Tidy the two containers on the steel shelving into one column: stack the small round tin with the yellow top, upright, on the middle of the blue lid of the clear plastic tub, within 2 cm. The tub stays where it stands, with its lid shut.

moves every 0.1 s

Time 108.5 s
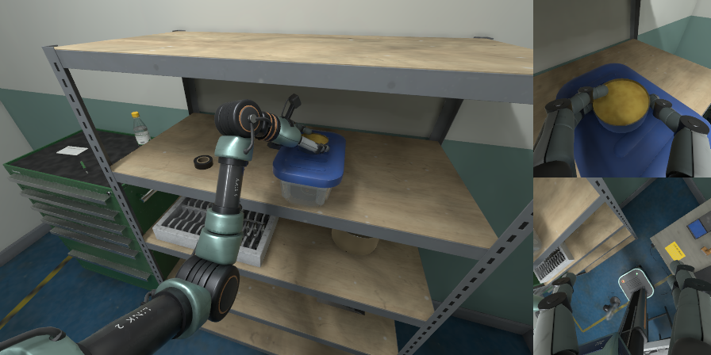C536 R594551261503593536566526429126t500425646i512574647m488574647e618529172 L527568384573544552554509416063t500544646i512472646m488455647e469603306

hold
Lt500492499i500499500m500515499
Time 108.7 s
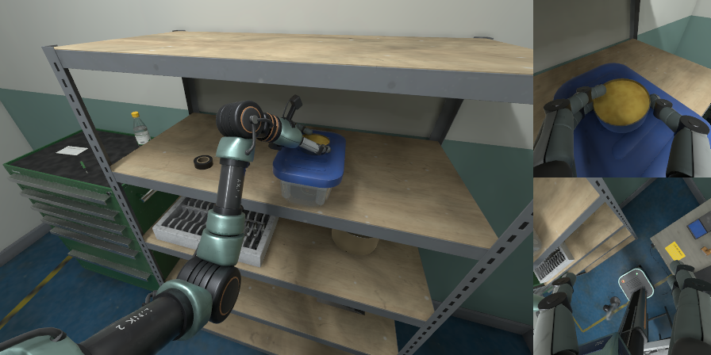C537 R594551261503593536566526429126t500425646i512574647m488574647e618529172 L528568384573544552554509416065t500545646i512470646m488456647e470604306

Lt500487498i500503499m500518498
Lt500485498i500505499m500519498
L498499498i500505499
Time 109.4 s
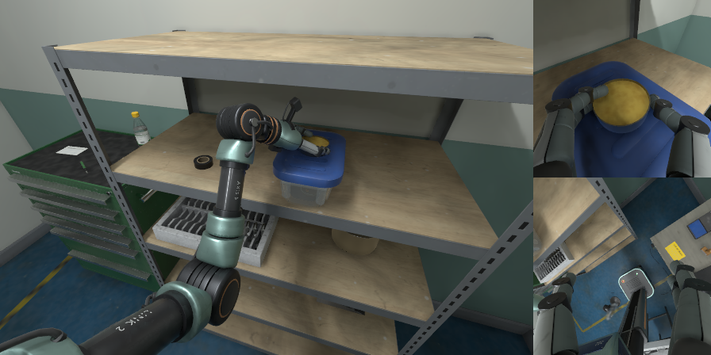C537 R594551261503593536566526429126t500425646i512574647m488574647e618529172 L528569384573544552554509416063t500544645i512472646m488456647e469604305

L498502499t500495500m500512499
L498501499t500492500i500498500m500514499
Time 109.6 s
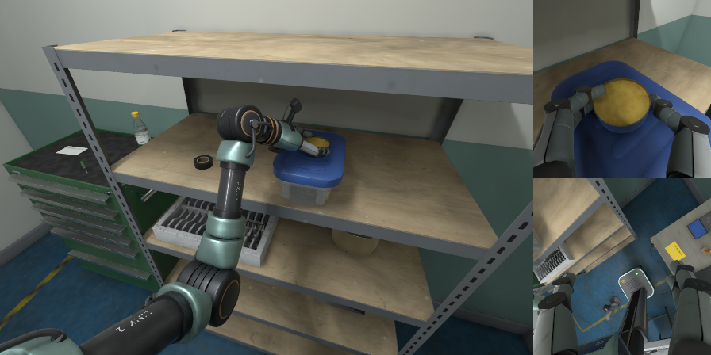C537 R594551261503593536566526429126t500425646i512574647m488574647e618529172 L527570384573544552554509416065t500545646i512470646m488456647e469605305

L498501499t500488499i500502499m500517498
L498502499t500486499i500504499m500518498
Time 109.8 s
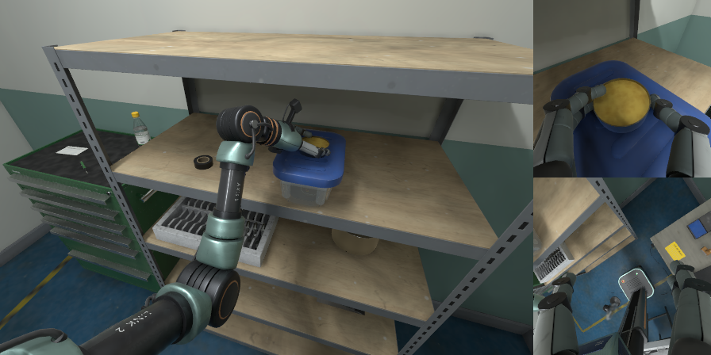C536 R594551261503593536566526429126t500425646i512574647m488574647e618529172 L528570384573544552554509416064t500545646i512470646m488456647e469605305

L498499499t500485498i500505499m500519498
hold
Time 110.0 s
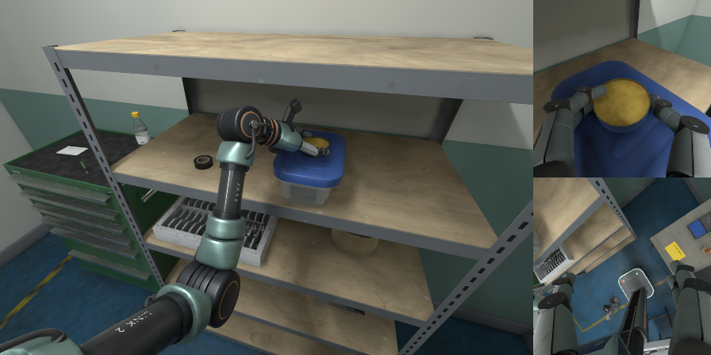C536 R594551261503593536566526429126t500425646i512574647m488574647e618529172 L527570384573544552554509416063t500544645i512472645m488456647e469605305

hold
Li500501500
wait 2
Lt500488499m500517498
Lt500495500m500507500
Lt500501500i500499500m500499500
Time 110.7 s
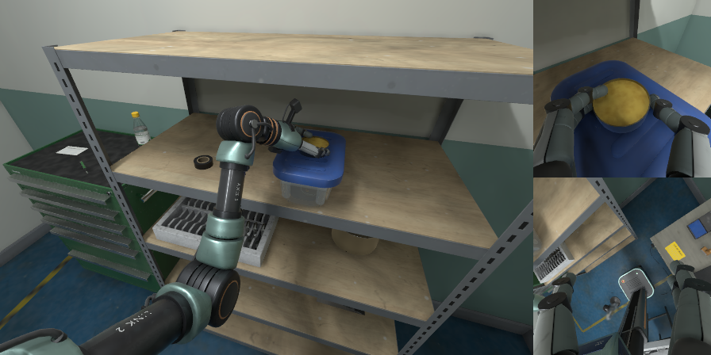C536 R594551261503593536566526429126t500425646i512574647m488574647e618529172 L527570384573544552554509416063t500544645i512473645m488455647e469605305

Lt500502500i500498500m500498500
Lt500503500i500496500m500497500
Lt500504500i500495500m500496500
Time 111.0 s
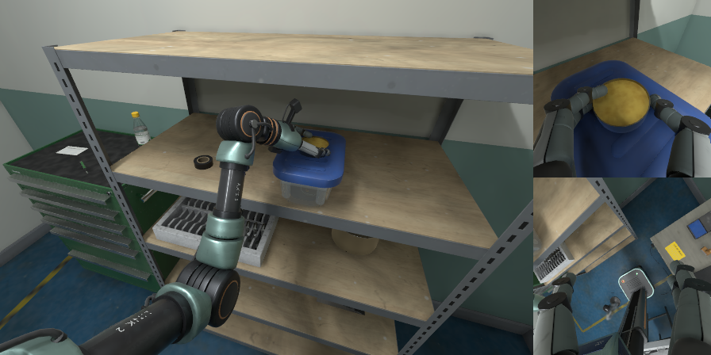C536 R594551261503593536566526429126t500425646i512574647m488574647e618529172 L527570384573544552554509416067t500546645i512472645m488453647e469605305

Lt500509500i500481501m500491500
Lt500506500i500478501m500494500
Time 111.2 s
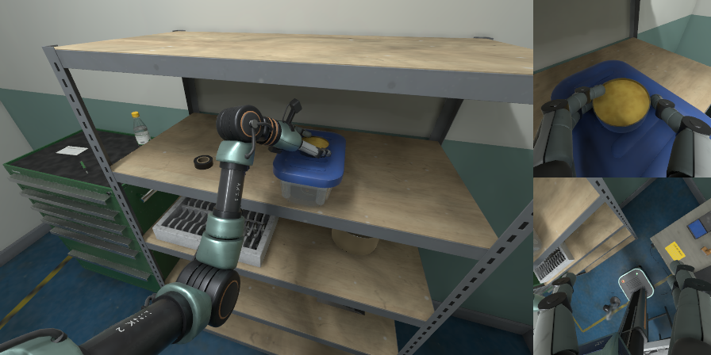C537 R594551261503593536566526429126t500425646i512574647m488574647e618529172 L527570384573544552554509416074t500549646i512467646m488450647e469605305

Lt500502500i500483501m500499500
hold
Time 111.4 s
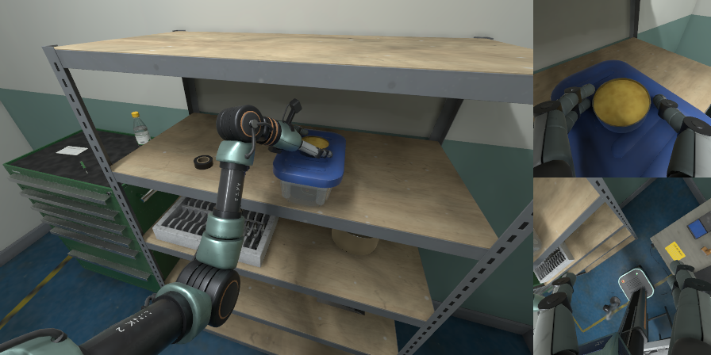C537 R594551261503593536566526429126t500425646i512574647m488574647e618529172 L527570384573544552554509416086t500553646i512452647m488447647e469605305

Lt500501500i500496500m500501500
L496498497t500509500i500490500m500492500
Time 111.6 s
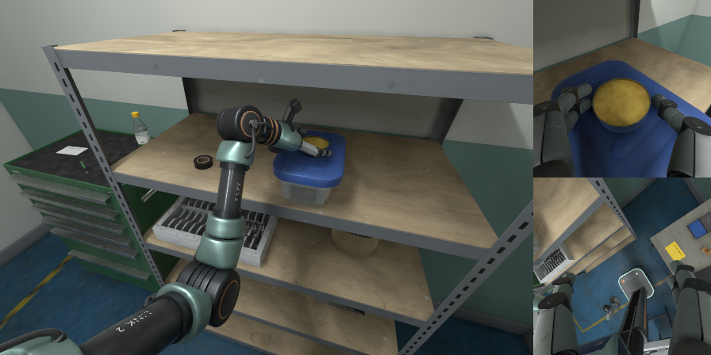C537 R594551261503593536566526429126t500425646i512574647m488574647e618529172 L527570384573544552554509416086t500552645i512450647m488449647e469605305

L493496495t500509500
L485494491
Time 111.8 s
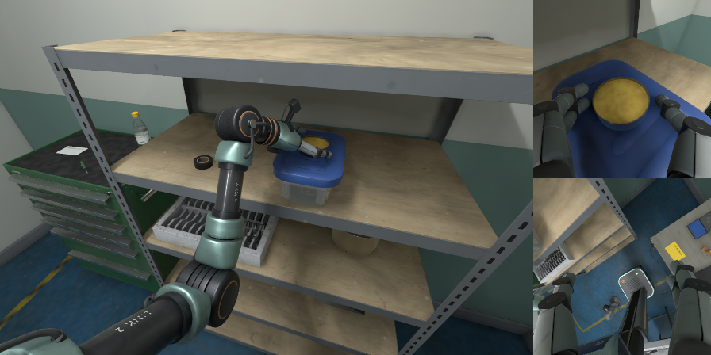C537 R594551261503593536566526429126t500425646i512574647m488574647e618529172 L526570383573544552554509416098t500558646i512443647m488443647e469605305

L478491486
L470490481
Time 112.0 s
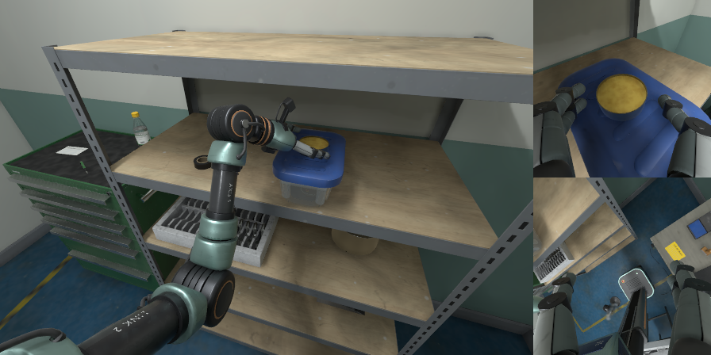C537 R594551261503593536566526429126t500425646i512574647m488574647e618529172 L522568381573544552554509416102t500560646i512441647m488441647e466606305

L464490477
L460491475
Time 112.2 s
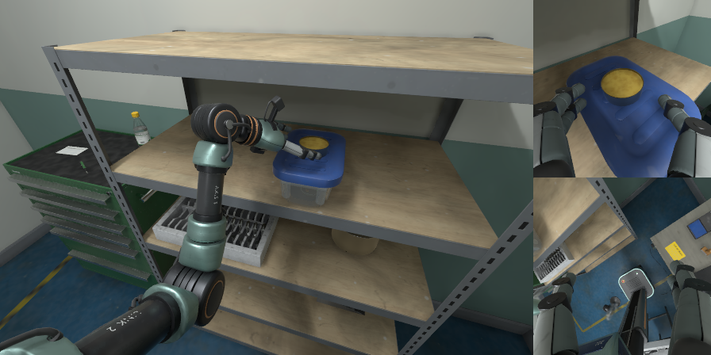C537 R594551261503593536566526429126t500425646i512574647m488574647e618529172 L515566376573544552554509416103t500560646i512441647m488441647e460608306

L458492473
L460494475
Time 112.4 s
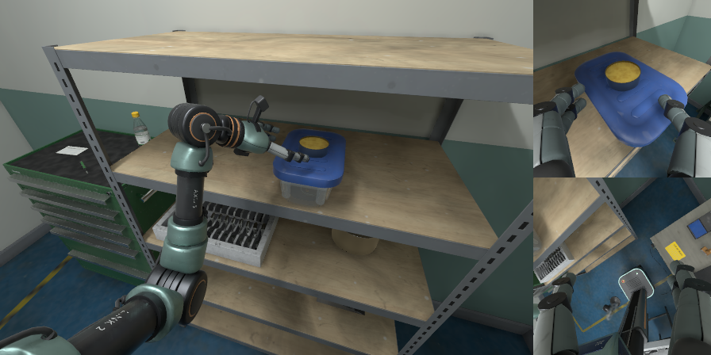C537 R594551261503593536566526429126t500425646i512574647m488574647e618529172 L507564371573544552554509416103t500561646i512441647m488441647e450609307

L466497478
L475498484
